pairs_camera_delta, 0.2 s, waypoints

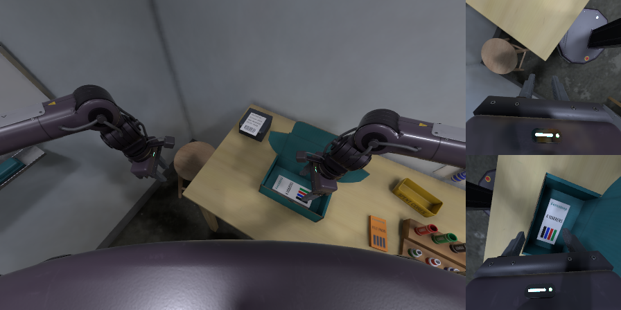R 233 97 617, -18 49 85, 12 -85 51, 79. L -223 56 615, 16 52 84, 0 85 -53, 34. Base. Head 0 58. Camera 1525, 0 -53 -85

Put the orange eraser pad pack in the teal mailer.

R: position x=-5 y=+6 z=-25 rotation rx=-0.6 ry=-2.1 rz=-5.1 | L: position x=+0 y=+0 z=+0 | base forward=+0 left=+0 turn_left=+0.0
